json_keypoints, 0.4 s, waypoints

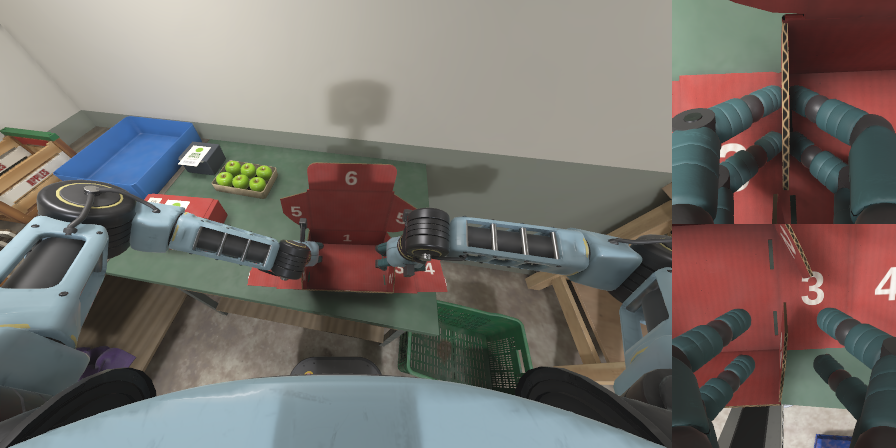R 375 -155 115, 24 -2 -97, -8 -100 0, 42, tips 19 -29 130, 19 29 131, -19 30 131, -19 -30 131. L 451 82 32, 54 -5 -84, -9 -100 1, 0, tips 19 7 129, 19 -7 128, -19 -7 129, -19 7 129. Base. Head 0 55. Camera 124 0 639, 57 0 -82, 0 -100 0
{"right": {"points": [346.1, -152.4, 231.2, 377.7, -124.2, 114.7, 372.6, -185.8, 114.8], "thumb": [18.6, -28.8, 130.4], "index": [18.6, 29.2, 130.8], "middle": [-18.6, 29.7, 130.7], "ring": [-18.6, -29.7, 130.8]}, "left": {"points": [386.1, 88.1, 132.1, 450.5, 71.8, 31.7, 452.3, 91.7, 31.6], "thumb": [18.6, 7.4, 128.6], "index": [18.6, -7.0, 128.3], "middle": [-18.6, -6.8, 129.0], "ring": [-18.6, 7.5, 129.2]}, "base": [0.0, 0.0, 0.000], "head": [-0.002, 0.958]}

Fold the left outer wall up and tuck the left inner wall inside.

{"right": {"points": [366.3, -161.4, 191.8, 396.8, -129.6, 75.3, 393.7, -196.3, 75.4], "thumb": [18.6, -31.3, 130.4], "index": [18.6, 31.2, 130.8], "middle": [-18.6, 30.9, 130.8], "ring": [-18.6, -31.7, 130.8]}, "left": {"points": [387.6, 88.1, 128.1, 451.6, 72.3, 27.3, 453.4, 92.2, 27.3], "thumb": [18.6, 2.4, 126.6], "index": [18.6, 3.1, 123.8], "middle": [-18.6, 6.7, 121.5], "ring": [-18.6, -7.5, 121.2]}}
